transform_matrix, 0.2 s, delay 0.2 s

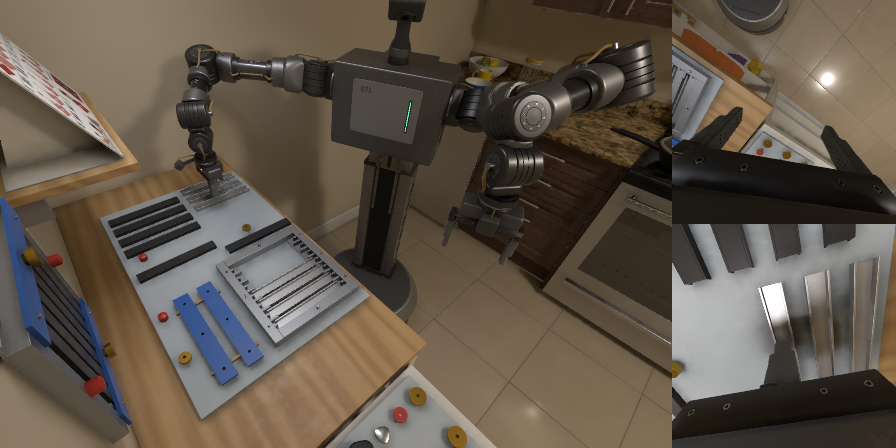R 401 -501 904, 0 0 -100, -42 -91 0, 0. L 518 345 1119, 0 0 -100, 0 100 0, 110. Base. Camera 1106 262 1621, -69 -28 -66, -41 91 4
right matrix: 0.907 -0.420 0.000 0.401 -0.420 -0.907 -0.002 -0.501 0.000 0.002 -1.000 0.904; gripper: 0.000
left matrix: -1.000 0.000 -0.002 0.518 0.000 1.000 0.000 0.345 0.002 0.000 -1.000 1.119; gripper: 0.110
base: 0.000 0.000 0.000

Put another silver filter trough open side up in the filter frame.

right matrix: 0.907 -0.420 0.000 0.401 -0.420 -0.907 -0.002 -0.501 0.001 0.002 -1.000 0.893
left matrix: -1.000 0.000 -0.001 0.517 0.000 1.000 0.000 0.345 0.001 0.000 -1.000 1.119
